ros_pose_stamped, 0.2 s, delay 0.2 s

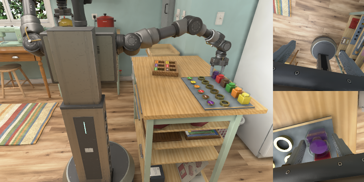R 230 -887 889, 0 0 -100, 3 -100 0, 66. L 536 234 1181, 0 0 -100, 0 -100 0, 110. Base. Camera -893 -234 1390, 87 -5 -49, -6 -100 1
right_pose: {position: {x: 0.2305, y: -0.8874, z: 0.8894}, orientation: {x: -1.000, y: -0.014, z: 0.002, w: 0.001}}
right_gripper: {position: 0.0659}
left_pose: {position: {x: 0.5358, y: 0.2344, z: 1.1813}, orientation: {x: -1.000, y: 0.000, z: 0.000, w: 0.000}}
left_gripper: {position: 0.1100}
base: {forward: 0.0000, left: 0.0000, turn_left: 0.000}

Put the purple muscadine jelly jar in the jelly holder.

right_pose: {position: {x: 0.2306, y: -0.8862, z: 0.8882}, orientation: {x: -1.000, y: -0.014, z: 0.001, w: 0.000}}
right_gripper: {position: 0.0379}
left_pose: {position: {x: 0.5355, y: 0.2355, z: 1.1812}, orientation: {x: -1.000, y: 0.000, z: 0.000, w: 0.000}}
